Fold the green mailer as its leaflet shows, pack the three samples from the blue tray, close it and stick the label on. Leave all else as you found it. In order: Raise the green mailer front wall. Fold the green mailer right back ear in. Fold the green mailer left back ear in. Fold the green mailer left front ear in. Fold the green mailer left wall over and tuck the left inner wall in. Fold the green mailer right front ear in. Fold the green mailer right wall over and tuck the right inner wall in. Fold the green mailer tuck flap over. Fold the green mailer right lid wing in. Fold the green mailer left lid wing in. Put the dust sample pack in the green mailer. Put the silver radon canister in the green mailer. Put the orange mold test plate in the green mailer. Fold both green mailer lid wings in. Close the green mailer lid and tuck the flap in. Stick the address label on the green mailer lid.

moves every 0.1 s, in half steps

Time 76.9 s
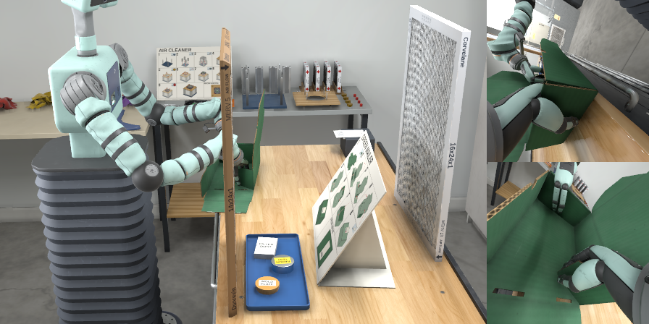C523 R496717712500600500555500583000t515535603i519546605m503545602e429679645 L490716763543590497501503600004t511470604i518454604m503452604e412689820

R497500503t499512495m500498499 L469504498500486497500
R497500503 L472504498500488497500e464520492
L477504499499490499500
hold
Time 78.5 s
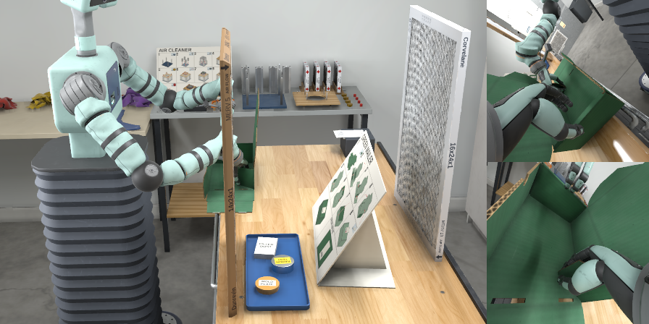C523 R495718713501600501555499584001t515534602i519547603m503548602e429680646 L487696761515599500501500600041t512488604i518434605m503434605e426678824

Rt500493503 L524484449500506521500m500493500e557474452
Ri500507503 L521514433501504510500
Rt500492503i500507503 L515544439501500504500
Ri500508503 L507566451
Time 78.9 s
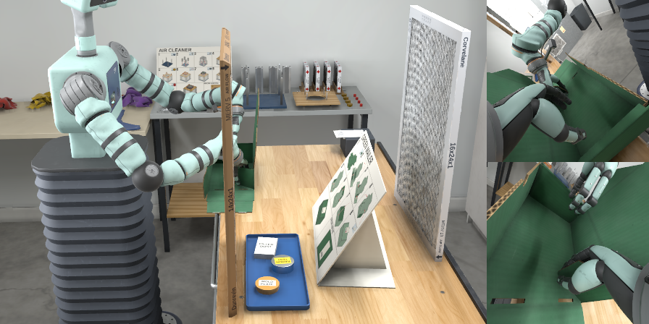C523 R495718713501600501555499584002t515534603i519548604m503547602e429679646 L491702748506600500503500600050t513492604i518430605m503430605e435675813

Rt500491503 L502578469
Ri501509502 L499578484
Rt500491502 L500556494
R500514497t499490502i501509502 L499534499
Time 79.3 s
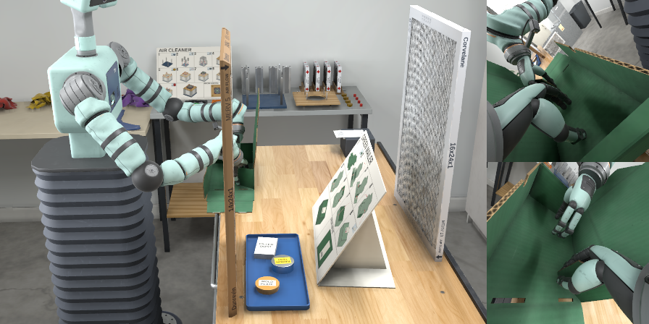C523 R495717713501600501555499584003t515533603i519549604m503547602e429679646 L491716745506600500503500600050t513492604i518430605m503430605e432681807

R499508499 L500522500
R499498496500502500500i501508503m500499500 L501520501
R500476492506508495500 L500520503t500499500i499498501
R505458490513514491500t500497501i501503501
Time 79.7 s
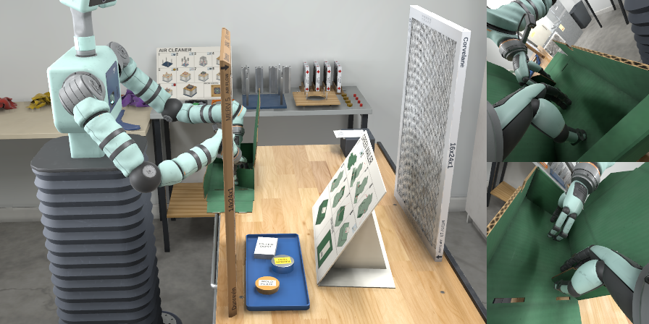C523 R495714712503600504558495581016t514524605i520557607m503547602e428680644 L491717744507600499502501600050t512493604i518431605m503430605e431681806

R507460496513518491500t500502501i500495499 Li499497501
R508470503509518492500t501504500i499493498 Lt501498500
R508480509509522492500t501506499 Lt501497501i499496501
R512484511510526491500t501506498e479526519
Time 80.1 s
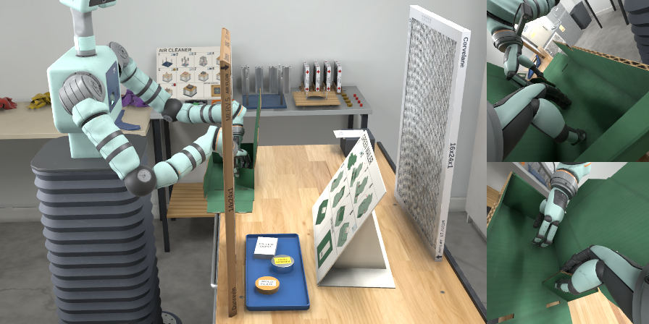C523 R497708713511599511570484570009t515526605i519550605m503547602e425682643 L490717744507600499503501600050t512493604i518431605m503430605e431681807

R513486512509526489500t501506498 Li499495501
R515490511509528489500t500506498
R516496509509528489500 Lt501497500
R516498509508526488500t500504499 L501522501i500495500
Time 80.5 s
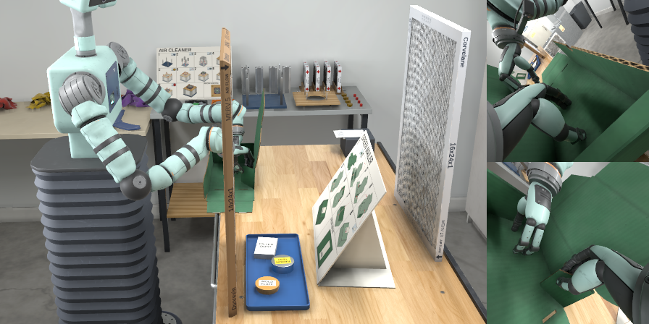C523 R500706716522597514581474553005t514531604i519550605m503546602e420688649 L490717744507600499503501600049t512492605i517431605m503430605e431681807

R515500508506526486500t501504499 Lt502497500i500494500
R512496505506526486500t501501499i500502500m500502500
R500474500505516493500t500492500i500508500m500511501
R483452493501506499500t499483500i500514500m500516502
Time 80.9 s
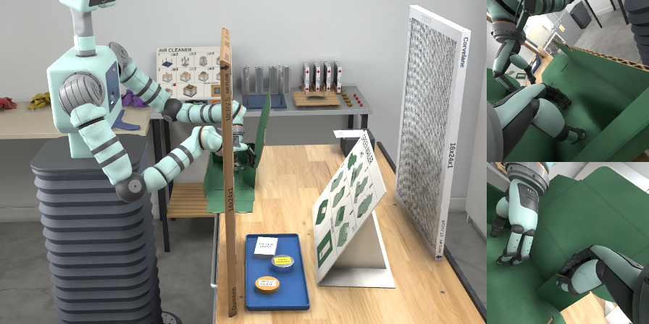C523 R500702716531594514585466539014t514527604i519555605m503553603e415693655 L490717745507600499503501600049t512492604i517430605m503430605e431681807

R472446487t498474500i499518500m500522502
R468450485t498473499i499519500m500520501 Li500494500
R479470489t499484500i499514500m500515501
Rt500494500
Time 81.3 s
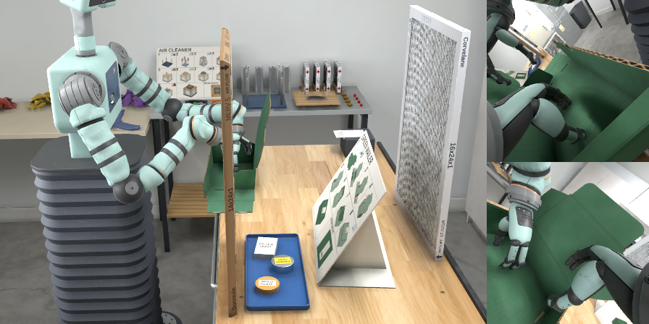C523 R494694714531594514586466539063t513501604i518576605m503576605e413693654 L490717745507600499503501600049t512492604i518430605m503430605e431681807

Rt500500501
Lt503497500i500493501
hold
hold
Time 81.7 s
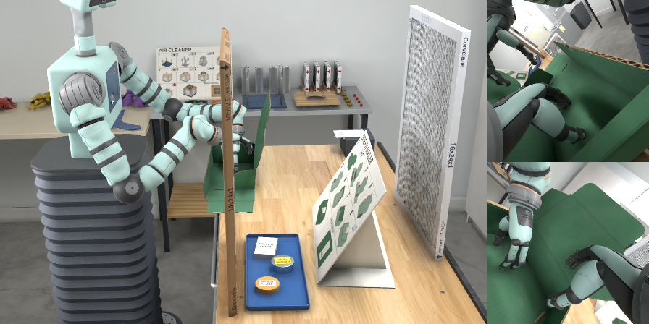C523 R495694714531594514586466539064t513501605i518577605m503577605e413693654 L491717745507600499503501600049t512492604i518430606m503430605e431681807

hold
R504500496
Li500493500
Lt503498501
hold
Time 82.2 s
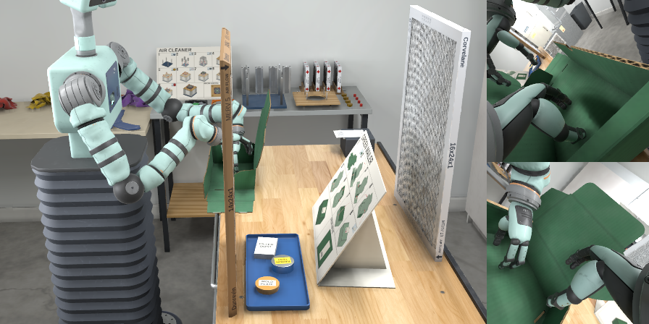C523 R495694714531594514586466539063t513501605i518577605m503577605e413693654 L491717745507600498503501600049t512491604i518430606m503430605e431681807

hold
L501520499t503499500i500493499
L501518499i500492499
hold
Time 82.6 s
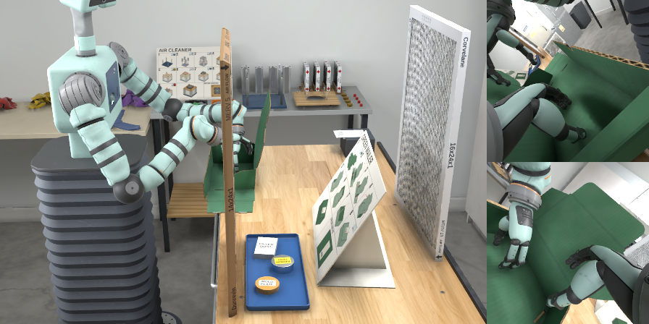C523 R495694714531594514586466539063t513501605i518577605m503577605e413693654 L491717745507600499503500600049t513492605i518430605m503430605e431681807

L500518500501500499500
hold
hold
R488498484496486501500
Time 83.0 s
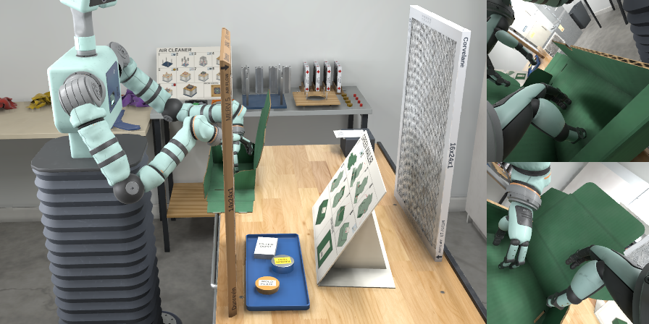C523 R495694714531594514586466539063t513501605i518577605m503577605e413693654 L491717745507600499503500600049t513492604i518430605m503430605e431681807

R476498467491470502500 Lt502499500
R471498459491466502500 Li499493500
R471496459493466504500
R471496461491466505500
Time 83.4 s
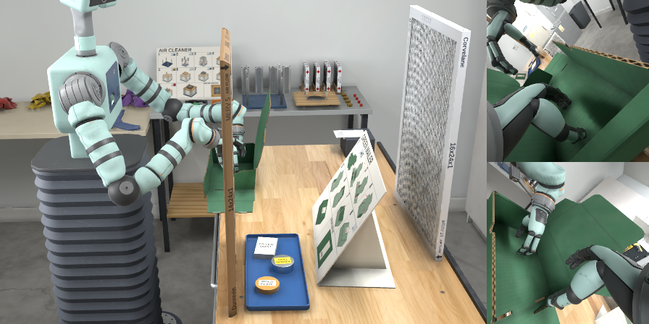C523 R489694706526595515574470560063t513501605i518577605m503577605e412687639 L491717745507600499503501600049t513492604i518430605m503430605e431681807

R471498461491466505500
R471498461493466504500
R471496461493464504500
R471498461490464504500 Lt502500501
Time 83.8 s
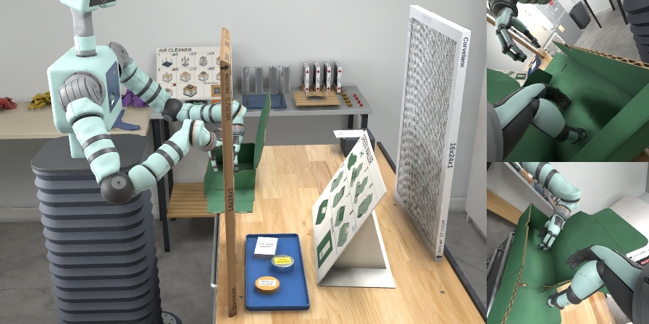C523 R482693698520597514556476579063t513501605i518577605m503577605e411679625 L491717745507600499503501600049t513492604i518430605m503430605e431681807

R472498463490466504500
R472496463491466505500e491468465
R472496463491466505500
R471498464491466505500
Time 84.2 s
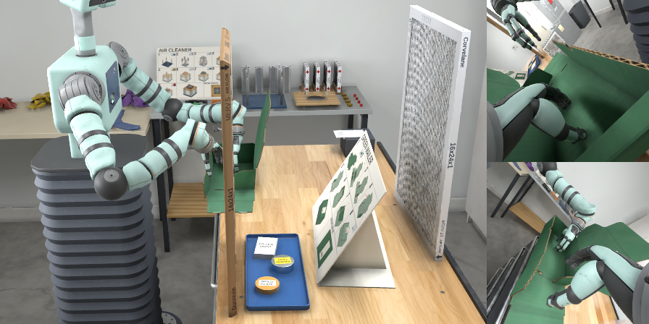C523 R475693690515598512534484592063t513501605i518577605m503577605e409671617 L491717744507600500503500600051t513493605i518428605m503430605e431681806

R469498466493466504500
R466500468493468504500 Lt501495500i500502501m500502500
R460510474493472504500 Lt500488499i500509500m500504500
R448532487494484502500 Lt501481497i500514499m500506499
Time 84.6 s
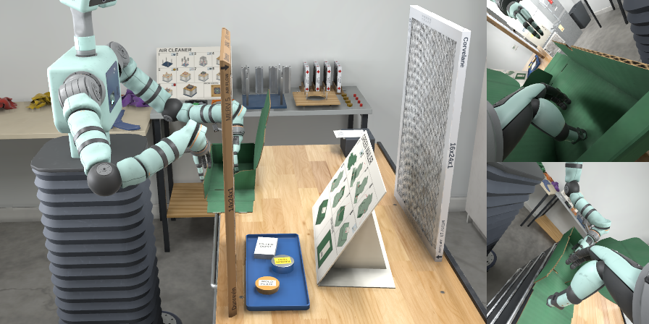C523 R466694683510599510512489599063t513501605i518577605m503577605e406666612 L491717744507600499503500600050t513493605i518428605m503431605e431681806

R443554500 Lt501480497i500514499
R464568511 Lt501485498i500511499m500501500
R494568514e480544526 Lt501498500i500507500m500498501
R525540501e504528523 Lt499512502i500502501
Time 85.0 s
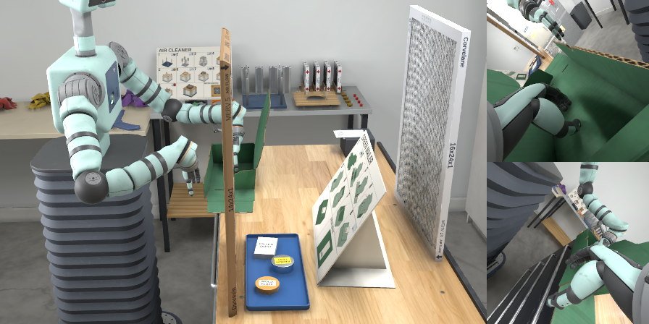C523 R458708683510599509510490599063t513501605i518577605m503577605e397673614 L491717743507600498503502600031t514477603i517432604m503434605e431681806

R550510487 Lt499518502i501498501m500495501
R560496489 Lt499520501i501498501
R562494501 Lt499521501i501498501
R563494516 Lt499520500
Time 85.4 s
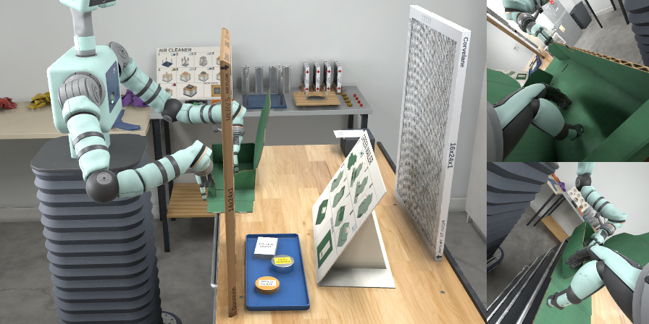C523 R470709681509599509509490599064t513501605i518577605m504577606e406673617 L491717744507600499503501600044t512487604i518430605m503430606e431681806

R558496532 Lt500517500
R547496544 Li500498500
R537496553 Lt501500500
R523496559m500500499 Lt500492500
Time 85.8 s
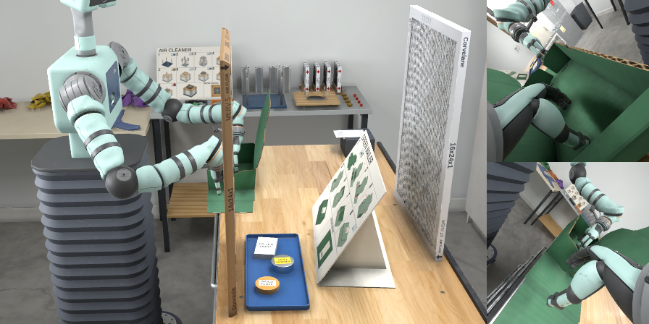C523 R481709690509599509509491599063t513501605i518577605m503577606e417674624 L491717744507600498503502600061t512502604i518428605m503429606e431681807

R508496563 Lt500490501
R492498560e514518531 L500516503t501489501
R481500557m500501500 Lt501488500i500501501
R473500545 Lt501487500
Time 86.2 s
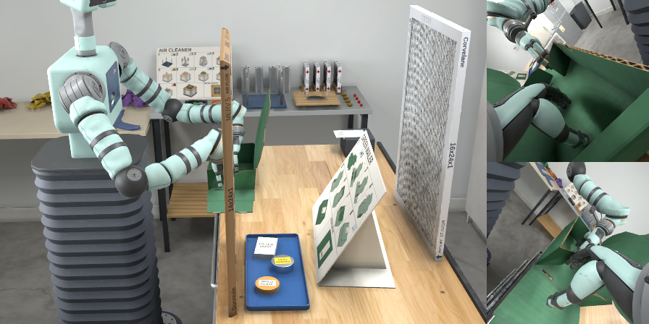C523 R479709703509599508510491599063t512501605i518576605m504577605e421677631 L491717744507600499503501600057t512498604i518428605m503429606e431681807

R477494528 Lt501487500
R505472493 Lt501489500i500502501
R532446458 Lt501490500
R533428441 Li500503500
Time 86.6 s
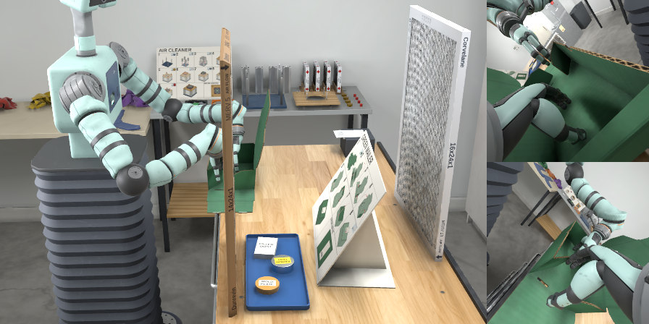C523 R480703702510599508510491599063t513501605i517577605m504577605e422674629 L491717745507600499503501600051t512492604i518427606m503429606e431681807

R522426443 Lt501492500i500504500
R510452467500498500500
Li500504500
hold
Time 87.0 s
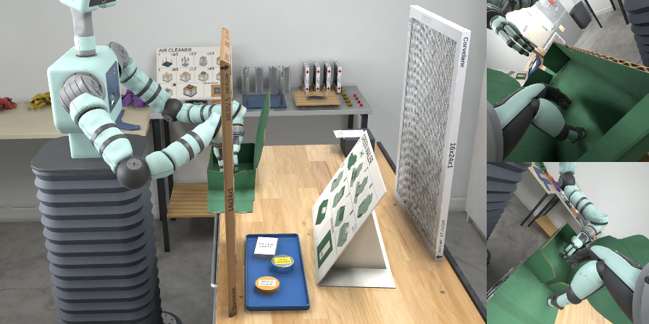C523 R483692694510599509509490599063t513501605i518577605m504577605e424667624 L491717744507600499503501600048t513490604i518429605m503429606e431681807

hold
Lt500496500
Lt500497500i500504500
Lt500498500
R500498503
Lt500499500
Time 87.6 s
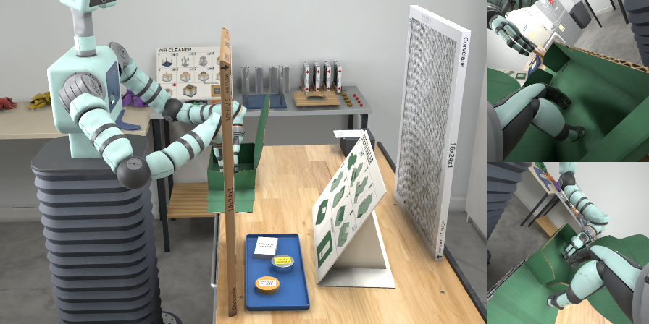C523 R482692695510599509509490599063t513501605i518577605m504577605e424667624 L491717744507600499503500600047t513489604i518429605m503430606e431681806

Lt500499500
Lt499500500
Lm501499499
R496498498499508501500 Lt499501501i500504501
R485498492500522503500e474508486
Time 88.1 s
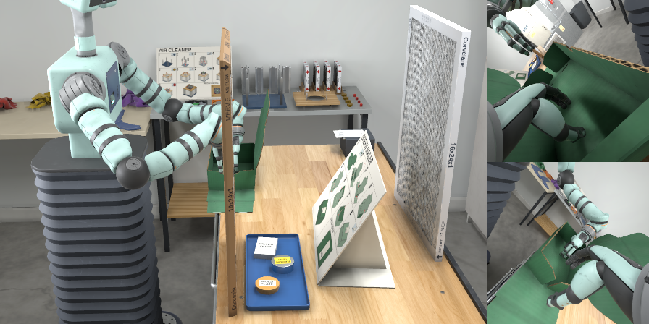C523 R481692694510599508514491599063t513501605i518577605m504577605e424667623 L491717744507600499503501600047t513490604i518430605m504429605e431681806

R478496487501532504500 Lt499502501
R477496486498536504500 Lt499502500
R477496486498536504500 Lt499503500i500503500m499500501
R477496486500534506500
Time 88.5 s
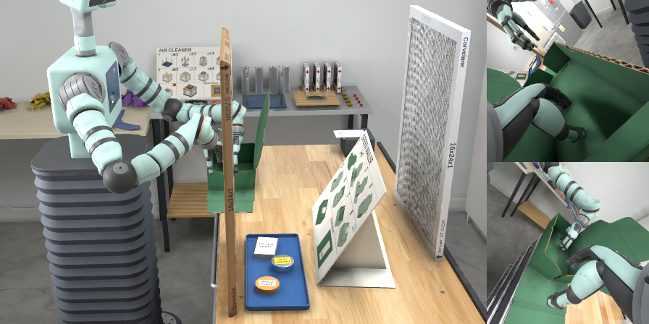C523 R476692690508600505540492591063t513501605i518577605m504577605e416667618 L491717744507600499503501600048t513490605i517430606m504429605e431681806

R477498486500534506500 Lt499503500
R478498487498534504500 Lm500501500
R478496487498534504500 Lt499503500i500502500
R478496485500534506500e471504488 Lt499504500
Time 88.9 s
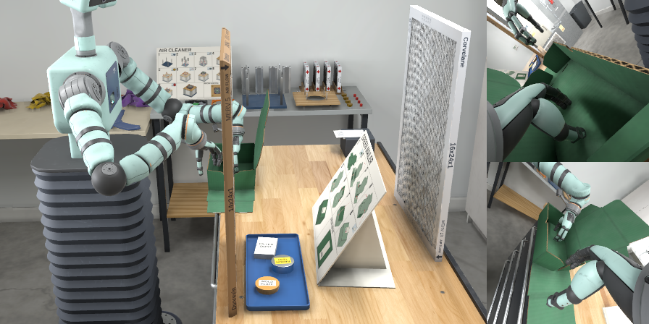C523 R470691686506600503563494578063t513501605i518577605m504577605e409666614 L491717744507600499503501600048t513490605i517431605m503429605e431681806

R478498485500534506500e472504490
R478496487498536504500 Li501501500
R478496487498536504500
R478498487498534504500 Lt499504500
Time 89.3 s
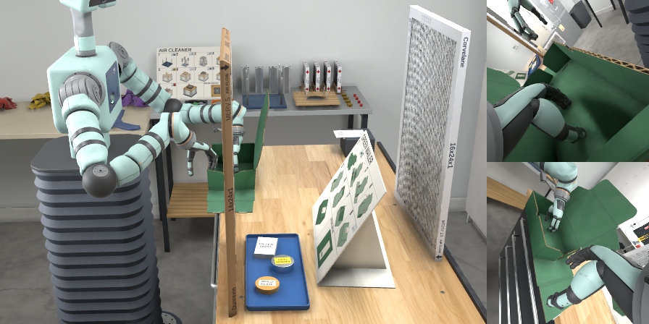C523 R465691682504600501582497558063t513501605i518577605m504577605e404666611 L491717744507600499503500600048t513491604i518430605m503429605e431681806

R478498487498534504500 Lt499505500
R478500487500534506500 Li501500501
R478510487501532501500
R477528489502530493500 Lt499506500
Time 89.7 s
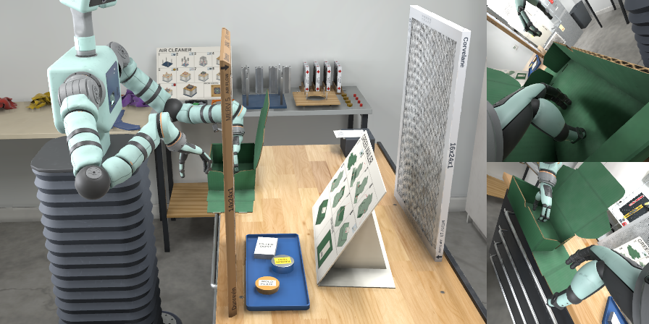C523 R460693679503600501593497535063t513501605i518577605m504577605e399667610 L491717744507600499503501600048t513491604i518430605m503429605e431681806

R475546493504526486500e409576536
R475560493505524479500e376588557
R476570492504524475500e370562552 Lt499506500
R478574496504524472500e378536547 Li500499500
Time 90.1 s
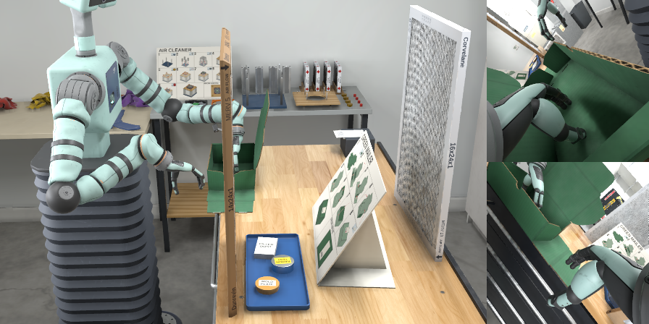C523 R454707677519598504597480516063t513501605i518577605m504577605e375681619 L491717744507600499503501600049t513492604i518430605m503429605e431681806

R484578501504518472500
R494580505503508468500
R501580507503500465500
R505580509502498463500
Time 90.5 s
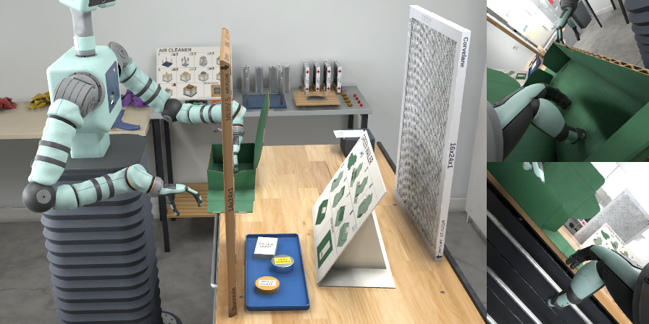C523 R454724677544590505589456510063t513501605i518577605m504577605e355686629 L491717744507600499503501600049t512492604i517430605m503429605e431681806

R514574509502498466500 Li501499501
R532562509503498473500 Li501498501
R544544507501500483500 Lt500506500
R549520504 Lt501504500i502499500
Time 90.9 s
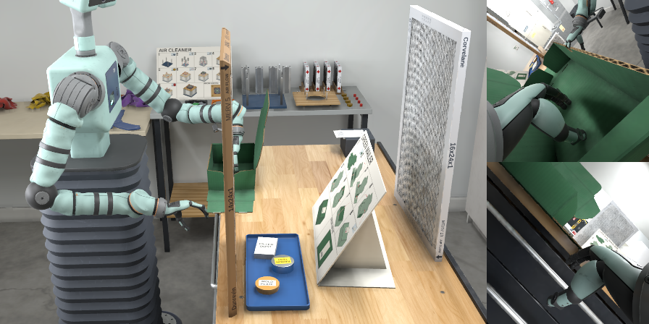C523 R461736678558581507580441509063t513501605i518577605m504577605e350694649 L491717744507600499503501600051t512493605i517429606m503429605e431681806

R541502501
R521498500e524502482 Lt501504500
Re509498486
Rm500500501 Lt500503500
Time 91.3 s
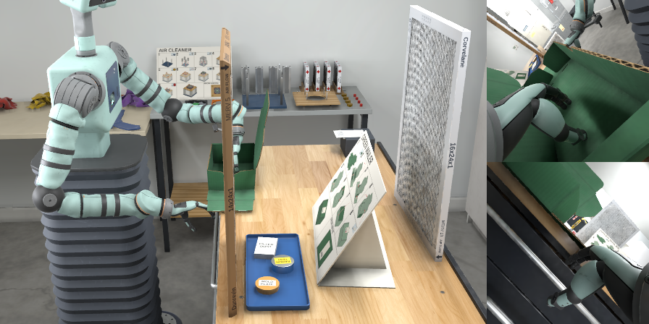C523 R465736678558581507580441509063t513501605i518577605m504577605e355695647 L491717744507600499503501600051t513494605i518430605m503429605e431681806

Lt500502500
hold
R503492500 Li501499501
R503468497500498500500 Lt500502500
R503440495t500497500i500503500m500504499
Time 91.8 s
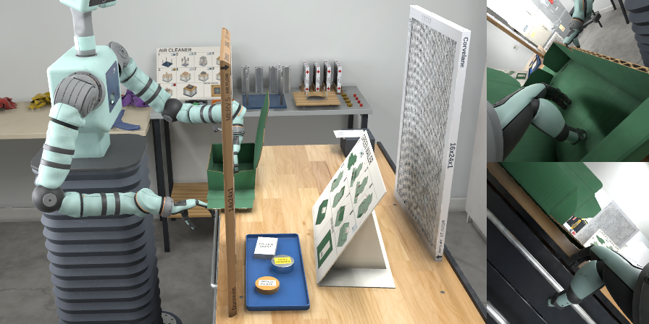C523 R465733678558581507580441510063t513501605i518577605m504577606e356694644 L491717744507600499503501600051t513493604i518429605m503429605e431681806

R503428497t500491500i500509500m500511499 Lt500501500
R501428507t500489499i500510500m500516499
R501428516i500507499m500515499
R499428525m500511498
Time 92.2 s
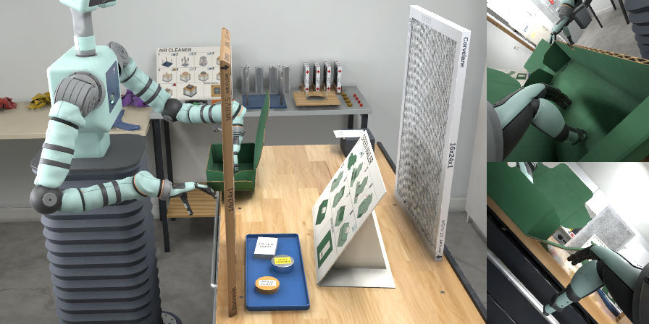C523 R465718679558581507580441510081t512491604i518587605m503591605e358690635 L491717744507600499503501600051t513493604i518429606m503429605e431681806

R497434532
R498438540m500502499e521508503 Lt501500500i500499500
R499444549m500497500
R501452555m500494501
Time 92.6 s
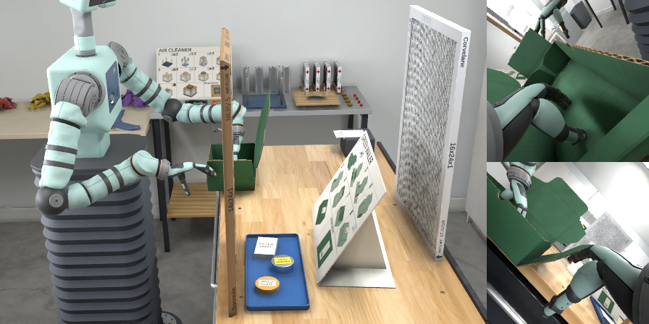C523 R463704687558581507580441510081t512490603i517588605m503595604e362692636 L491717744507600499503501600051t512493604i518429605m503429605e431681806

R505460563i501502499m500494501 Lt501499500
R506470567m500496501
R504480555500502500500
R506488543500508500500e510520553
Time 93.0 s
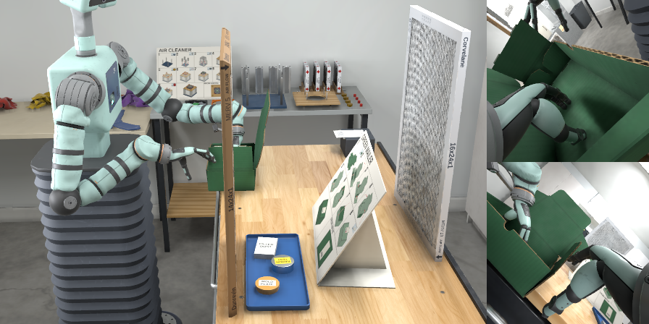C523 R464698700558581506580441509081t512490603i517586605m503589605e367698648 L491717744507600499503501600051t512493604i518429605m503429605e431681806

R513498542500514494500i501505498e508518563 Lt501499501
R523504544500516492500e515516562 Li501501501
R535504536501498501500i502506498e543510524
R544502522499478514500i502506498e569502481
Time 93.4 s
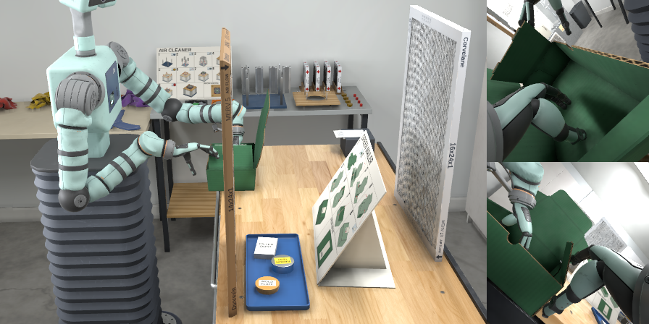C523 R468698708561580503579439503081t512490603i516588605m503589605e372701659 L491717744508600499503501600051t512492605i517429606m503429605e431681806

R545502514496470520500i503505498e579496465
R541502509496470522500e578490468
R532502509494474527500i503501500e576488478 Lt501499500i501501500
R525504510493480531500i502501500e571488493
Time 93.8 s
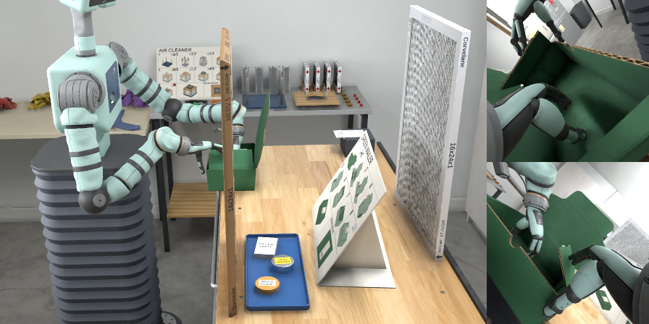C523 R475698711545589511586454523081t512490603i518591604m503589605e389700653 L491717744507600499503501600051t513493605i518429606m503429605e431681806

R519508510491486535500 Lt501498500
R514510509491490535500i501499500
R509512508488494535500 Li501501500
R507512505488498535500i499498500e552492531
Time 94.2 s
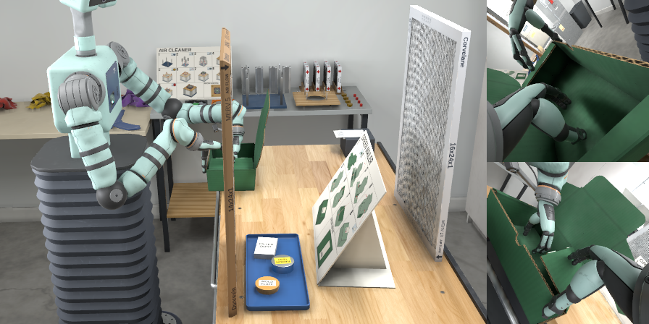C523 R477701712521598507592478532081t512489603i520590604m503589605e401698657 L491717744507600499503501600051t513492605i518429605m503429605e431681806

R507512502489502536500i498499501e554486524 Li501502500
R507512502489506536500e557480516 Lt501498500
R506510500488510535500e558476508
R504512496488512535500e547480514
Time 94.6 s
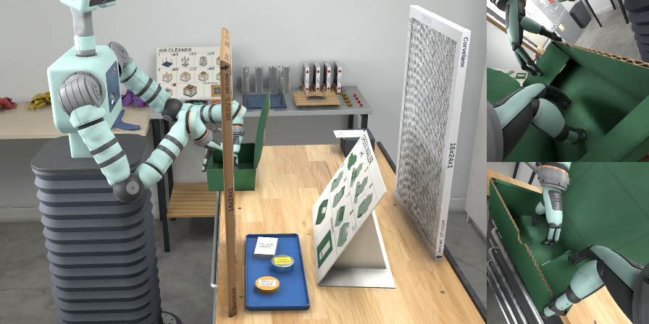C523 R477703712495600499596506529081t513489603i518589604m504591604e413694661 L491717744507600500503500600051t513492604i518428605m503429605e431681806

R503512492492516534500m500498501e539484519 Li500503501
R502512490493520531500m500497501e532486515
R501512489496524528500e532482503 Lt501498500
R501508486496524525500m499496501e533478489 Li500504501
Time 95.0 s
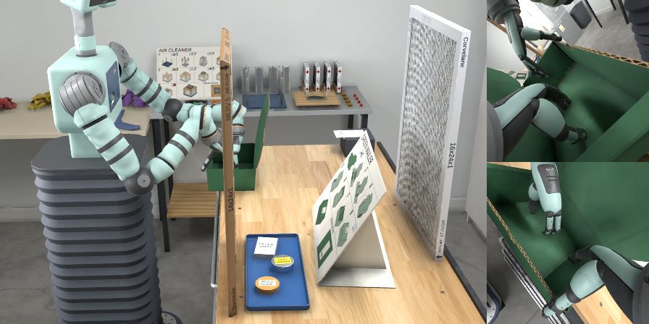C523 R477706711471596496595529514081t513489603i518589604m505591605e421691663 L491717744507600499503501600050t513492604i518428605m503429605e431681806

R502494485495508515500e531476478
R501484483496488504500t500502501i500498501m497493502e521482476
R501488483496476496500 Li500505500
R501498483496470490500t500503501i500498501m496491501
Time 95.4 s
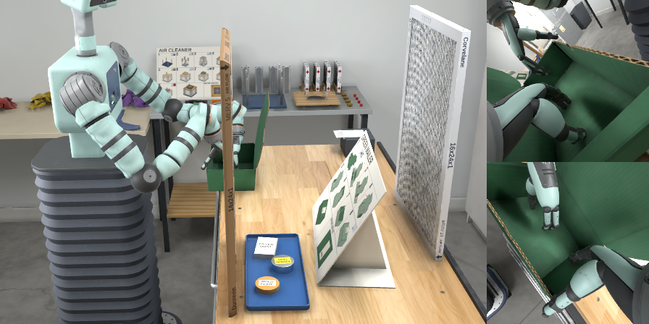C523 R477704708467594492592534519081t513491604i518588605m507589606e425687658 L491717744507600498503501600050t513492604i518428606m503429605e431681806

R502502485495466488500 Li500506500
R505504485495466488500t500502501i500498501m495495500 Lt501498501
R506504486498468489500t500503500i500497500 Li500506500
R508506485499470487500t500510502i500494501m496498500
